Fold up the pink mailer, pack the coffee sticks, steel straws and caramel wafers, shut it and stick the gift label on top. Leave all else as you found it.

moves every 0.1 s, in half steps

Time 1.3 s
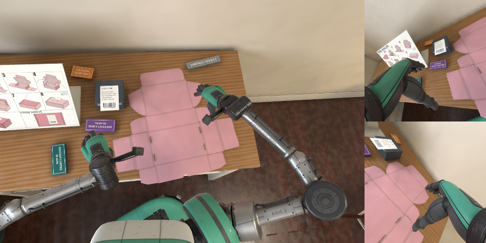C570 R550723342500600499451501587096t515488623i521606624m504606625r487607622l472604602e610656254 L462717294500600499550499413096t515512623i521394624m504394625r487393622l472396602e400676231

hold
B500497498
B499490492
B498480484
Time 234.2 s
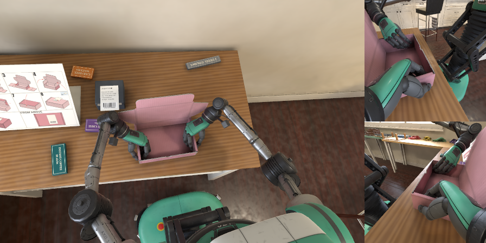C570 R546767312504581441402491480006t520533624i523554626m503553626r487553621l472554608e613716283 L489767298507581441401498486007t516465623i521443624m504443624r488443620l472441608e458703250

Rt500499499i500502499m500502499r500503500l500503500 Lt500501500i500498500m500497500r500497500l500497500
Rt500498499i500503499m500503499r500504500l500504500 L494532490t500501499i500497500m500497500r500496500l500496500
Rt498492500i500511499m500511500r500509500l501510501 Lt499506500i500494500m500494500r500494501l500493500
Rt496491501i499511500m500511500r500510501 Lt499507501i500494501m500494501l501494501
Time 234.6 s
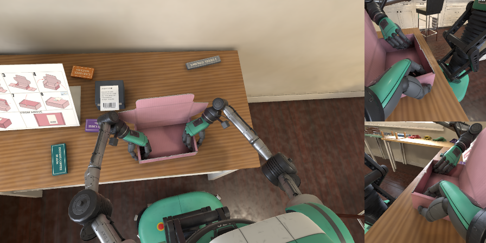C570 R546767312504581442402491480013t519530623i522558625m503558625r487558621l470559609e614716283 L489767298507581441401499486013t516467623i521440624m504439624r488439620l471437608e458703250

Rt496495501i499508500m501508500r500508501l501509501 Lr500496501l501495501
Rt497500501l502505500 Lt499502501i500498501
R514520496481506493500t499500500i499503500m501504500r500505500l502506500 L493516494483494495500t500503500i500496500m500496500r499495501l501496500
R512492495492508492500t499501500m500503500 L492490500494490492500t500502500l501497500
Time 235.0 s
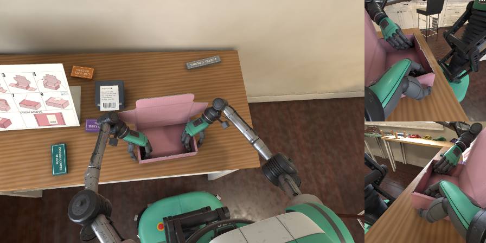C570 R546767312505582443402492480027t515525624i521567625m504566625r487566621l471568609e615716283 L489767298508581442401499485023t515473624i521434625m504434625r488434621l472431609e457703249

R509466496502510492500t500498500i500504500m500504500r500505500l501505500 L492464506504488493500t500504500i500495500m500495500r500495500l501496500
R507444496513510499500 L494444507516488494500r500497500
R504440493522506504500t500497500i500503500m500503500r500503500l500503500 L499440502527492499500t500503500i500497500m500497500r500497500l500497500
R502448492530504504500 L501448496532494503500
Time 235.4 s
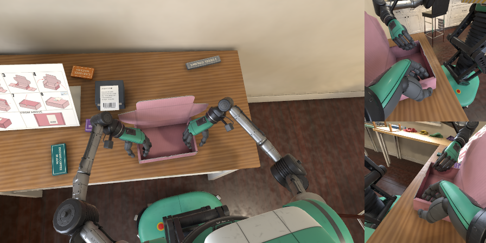C570 R547757312504588453401496485032t515523624i521571625m504570625r487571621l472573609e625717280 L488757300513588454402504480032t515477624i521430625m504429625r487429621l472427609e448701240

R500456494534502505500t500497500i500502500m500503500r500502500l500503500 L503454497534496505500t500503500i500497500m500498500r500497500l500497500
R501458498536502506500 L501458498536498506500i500498500r500498500
R508464502526510503500t500499500m500501500l500501500 L508466502531492509500t500501500i500501500m499500500r501500500l500500499
R518474509508522500500 L521474508521480512500t500499500i500501500m500501500r500501500l500501500e476478466
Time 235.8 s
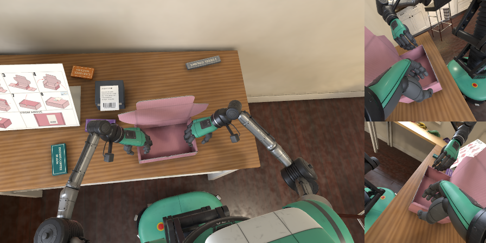C570 R547748312500597475401497488037t515521624i521573625m504573625r487573621l472575609e634716277 L488748301509597478403504477036t515479624i521427625m504428625r488427622l472425609e440696229

R527484514497530497500t500501500i500499500m500499500 L532484513515472513500m499500500r500503500l500502500e485482479
R531486517495534496500 L535490516511470511500t501491499i500503500m500502500
R530486519495536496500t500502500r500499500l500499500 L537500517509472511500t500493499r500501500
R529488516495534496500t500507499i500496499m500498499 L541512516508478508500t500497500i500501500m500501500r500499500
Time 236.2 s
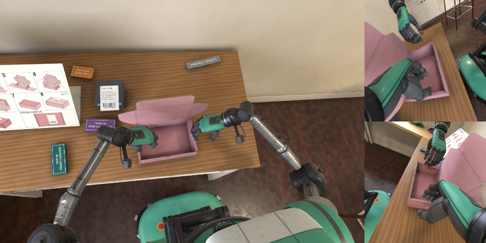C570 R553745315496596473401499512035t515522624i521572625m504572625r487573621l472575609e641715274 L495746304503599488410497457028t516473624i521430625m504429625r488429621l472427609e438694226

R529486516495534496500t500501500i500499500m500499500l500498500 L542526514505484504500t500507501i500496500m500496500r500496500l500496500
R531486517495534496500t500506499i500496499m500498500 L540538513502488501500t500509501i500494500r500496500
R531484517495534496500t500499500i500501500m500501500r500499500 L532548511500490500500t500505500i500498500m500499500r500499500l500499500
R529484514495534496500t500504500i500498500m500499500 L526556505500494500500l500501500
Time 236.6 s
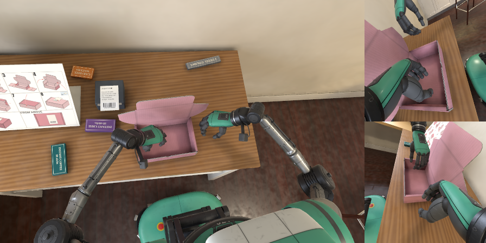C570 R560741319492595471407503537028t515527623i521569625m504571625r487572621l472573609e647713271 L503754307502599490414496448038t515479624i521426625m504426625r488426622l472424609e441698229

R529484516495534495500t500498501i500501501r500499500 L516562500t500498500i500501500m501500500r500504500l500504500
R529486516495534495500t500504500i500498500m500498500 L507566496t500490499i500504500m500501500
R521488512495528496500t500497500i500501500m500500501 L506568493t500498500i500502500m500502500r500502500l500502500
R511494505t500497500 L504568493t500497500i500505500m500505500r500503500l500503500
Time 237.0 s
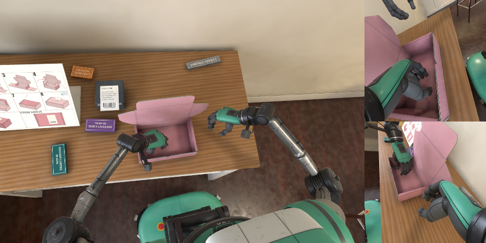C570 R565738322488595471419507558026t515528624i521568625m504570625r487571621l472573609e652711269 L506767307502599490415496448030t515473624i521430625m504428625r488429622l472427609e445703229

L504554495m500505500r500503500
L501528498t501490498i500506499m500502499
Lt502476492i499511497m500502499
L495520495497498503500t502478494i500509498m500502500
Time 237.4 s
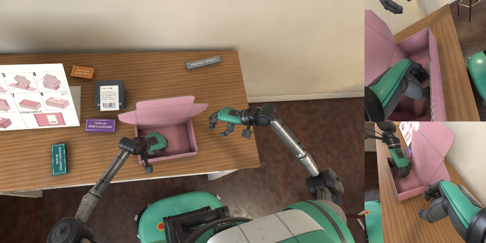C570 R566738322487595470419508559031t515524624i521570625m504570626r487571621l472573609e652711269 L507772307503600492415498447016t516466622i521434624m504434623r488432621l472430609e446705229

Lt501488496
Lt498518505i500495502m500497503
Lt498520506m500496504
Li500490502r500499501
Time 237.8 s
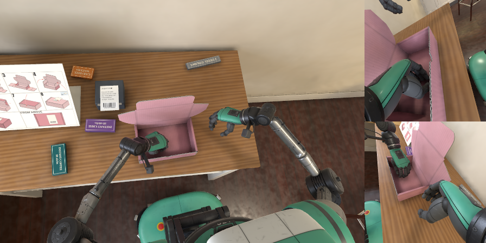C570 R566738322487595470419508559031t515524624i521570625m504570626r487571621l472573609e652711269 L507772307502600492415498447015t515467623i521439624m504434623r488432621l472430609e446705229

Li500491502m500496504
R498502501 Lt500505501i501492502
Lt499506501i501492502m499496504
Lm499495504
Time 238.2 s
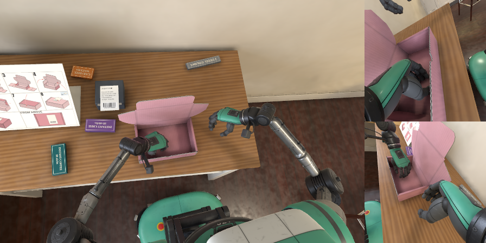C570 R566738322487595470419508559031t515524624i521570625m504570626r487571621l472573609e652711269 L507772307502600492415498447023t515473624i521435625m504434624r488432622l472430609e446705228

Lt499504501i501492502
L493520496m499495505
L493522496
L493526496m499494504
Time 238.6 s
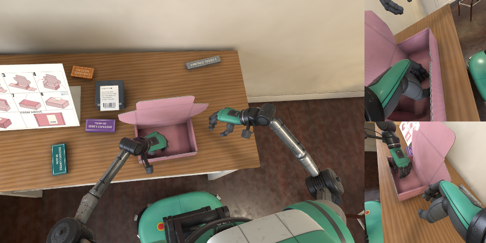C570 R566738322487595470419508559031t515524624i521570625m504570626r487571621l472573609e652711269 L507772307503600493415498447028t514476625i521432626m504435625r488432622l472430609e446705228

L493530496495500503500t500498500
L491532493m499492504
Lt501497499i500495500
Lt501497499m499492504
L493532496t501496499i500496500m499491504
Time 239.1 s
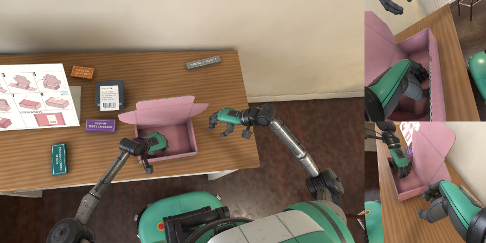C570 R566738322487595470419508559031t515524624i521570625m504570626r487571621l472573609e652711269 L507772307503600493415498447029t515476625i521430625m504434625r488432622l472430609e446705228

Li500497500
Li500498501
L493532496t501495499m499490505
Lt501494499i499499501
R498502508499502502500
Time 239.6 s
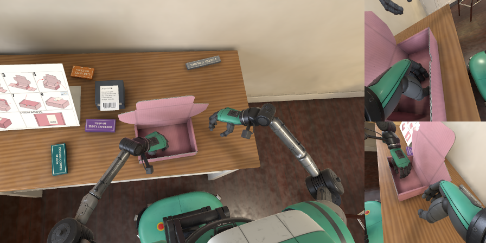C570 R566738322487595470419507559031t515524624i521570625m504570626r487571621l472573609e652711269 L508772307503600493415499447023t515471624i521432625m504435624r488432622l472430609e446706228

R496500522496514507500 Lt500500501i499499501m499488505
R493500533492524512500 Lt500502501
R492500542491530516500 Lt500503501m500487506
R492502542493530519500 Lm500486506
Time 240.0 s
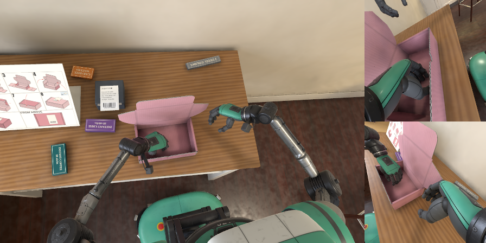C570 R564737328473591470431503572031t515524624i521570625m504570626r487571621l472573609e651713268 L508772307503600493415499447022t516471624i521432626m504435625r488432622l472430609e446706228

R494502542490530520500 Lt499504500
R496502543490530520500e498510491 Lt499504500m500485505
R498506543490528520500 Lt499504500i500499500m500484505
R500508544488526521500 Lm500483505
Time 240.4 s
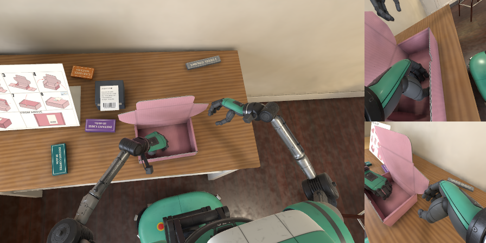C570 R563737336453583471447499585031t515524624i521570625m504570626r487571621l472573609e650716266 L507772307503600493415499447026t515474624i521431626m504435625r488432622l472430609e446706228

R500506546487526523500 Li499500500
R500508546487526523500 Lm500483506
R499510549488526521500 Lm500482506
R495510555490524522500 Li499501501
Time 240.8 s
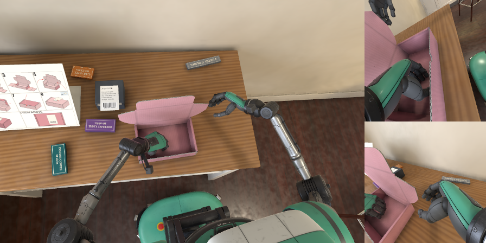C570 R563738346434571475464500593031t515524624i521570625m504570626r487571621l472573609e646719264 L507772307503600493415499447026t515474624i521431625m504435624r488432622l472430609e446706228

R488510573492524523500 Lm499481506
R475512582492522521500t500499500i500501500m500501499r500501500 Lt500501501i499502500
R442512550494512513500 Lt500499501m499480506
R422510505499504504500t500497500i500503500m500503499r500503500l501503500 Lt500498500m499480505
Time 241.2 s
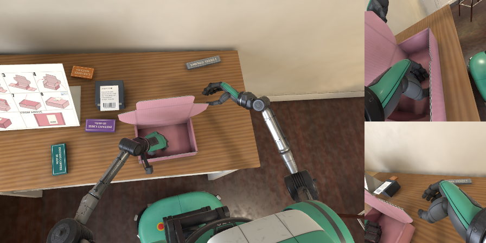C570 R554740357423561480475501597033t515523624i521571625m504571625r487572621l472573609e636722269 L507772307503600493415499447027t515475625i521431626m504434625r488432622l472430609e446706228

R447506468t500497500i500503500m500503500
R489502451t500496500i500503500r500503500l500503500 Lm499479505
R508504450t500495500i500504500m500504500r500504500l500504500 Lt500498500i500503500
R502504457m500503500r500503500l500503500
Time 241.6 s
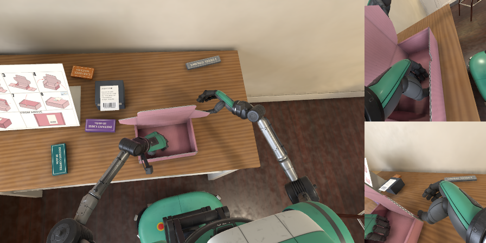C570 R551740347424562481476500597040t515520624i521575625m504575625r487576621l472578610e638724264 L507772307503600493415499447027t515475625i521431626m504434625r488432622l472430609e446706228

R492504462t500491500i500505500m500505500r500505500l500505500 Li500504499
R481504464498500499500t501492500i500502500m500502500r500502500l500502500 Lt500497499i500504499m499479505
R466502467t502486500i500505500m500505500r500505500l500505500 Li500504499m499479506
R451502476t502489501i500502500m500502500r500502500l500502500 Lt500497499
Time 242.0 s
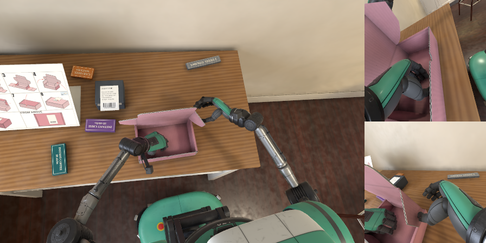C570 R546740340424562481476500597050t513515623i521579625m504580625r487580621l472583610e639726259 L507772307502600493415498447026t515474624i521434625m504433624r488432622l472430609e446706228

R437500486t503488501i500503500m500503500r500503500l500503500
R431498493t503497501i499500500m500500501r500498500l500498500
R440498498t502509500i500497500m500498500 Lm498480506
R458498503t502523498i500491499m500495499r500495500l500495500 Li501500500
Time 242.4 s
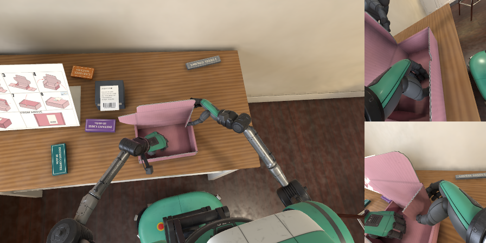C570 R534739338424562481475500597052t514513624i521579625m504580625r487579621l472581610e632728260 L507772307503600493415499447024t515473624i521435625m504433624r488432622l472430609e446706228

R471500506t502524497i500490499m500495499r500495500l500495500
R477500508t502511499i500496500m500498500 Li500499500
R481502507t501502500i500498500m500497500r500493500l500493500 Lt500499500
R486502506i500498500m500496500r500493500l500493500 Li500498501
